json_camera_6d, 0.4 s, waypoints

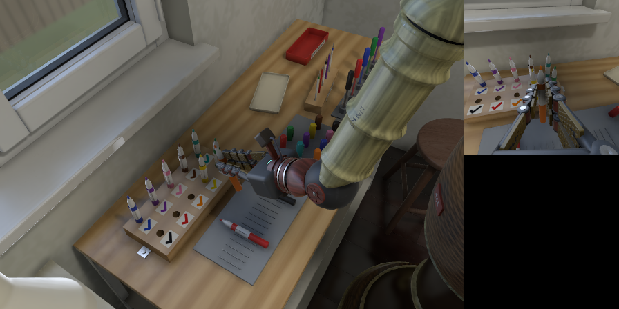R -9 19 807, -60 -10 80, 67 -60 43, 14. Camera 755, -6 -65 -76
{"arm": {"position": [-0.009, 0.019, 0.807], "rotation": [-0.440, -0.792, -0.423, 0.672, -0.603, 0.429], "gripper": 0.014}}

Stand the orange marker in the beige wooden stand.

{"arm": {"position": [-0.082, 0.040, 0.789], "rotation": [-0.132, -0.676, -0.725, 0.577, -0.647, 0.499], "gripper": 0.000}}
